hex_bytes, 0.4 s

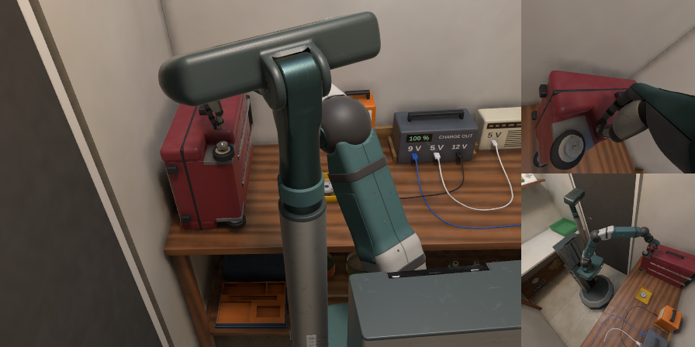R -179 605 1020, 0 100 1, -55 -1 84, 4, tips 15 33 124, 16 60 126, 7 44 67. Base. Camera 1643, -6 61 79, 99 10 0

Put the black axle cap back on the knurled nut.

8A160E8368158037B7FFF80582D7EA8047D17EA80180D7E9800800800
